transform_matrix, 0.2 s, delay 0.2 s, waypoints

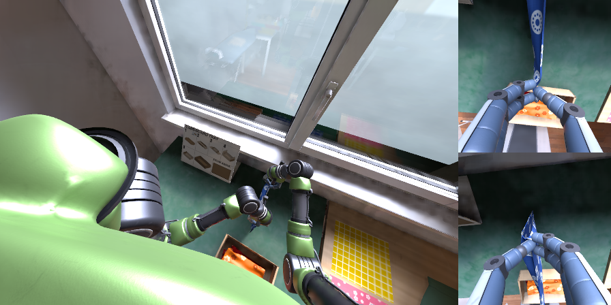R 481 -22 244, 1 0 -100, -1 -100 0, 0, tips 0 -7 145, 12 3 146, -12 4 146. L 277 -20 243, 1 0 -100, 0 -100 0, 0, tips 0 7 146, 12 -6 147, -12 -5 146. Base. Camera 96 33 1010, 50 25 -83, 45 -89 0
right matrix: 1.000 -0.006 0.009 0.481 -0.006 -1.000 -0.003 -0.022 0.009 0.002 -1.000 0.244; gripper: 0.000; thumb: 0.000 -0.007 0.145; index: 0.012 0.003 0.146; middle: -0.012 0.004 0.146
left matrix: 1.000 -0.002 0.012 0.277 -0.002 -1.000 0.002 -0.020 0.012 -0.002 -1.000 0.243; gripper: 0.000; thumb: 0.000 0.007 0.146; index: 0.012 -0.006 0.147; middle: -0.012 -0.005 0.146
base: 0.000 0.000 0.000

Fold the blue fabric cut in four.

right matrix: 1.000 0.001 0.022 0.485 0.001 -1.000 0.002 -0.053 0.022 -0.002 -1.000 0.214; thumb: 0.000 0.022 0.126; index: 0.012 -0.020 0.133; middle: -0.012 -0.018 0.133
left matrix: 1.000 -0.003 0.020 0.282 -0.003 -1.000 0.000 -0.052 0.020 0.000 -1.000 0.213; thumb: 0.000 -0.024 0.125; index: 0.012 0.020 0.133; middle: -0.012 0.018 0.133
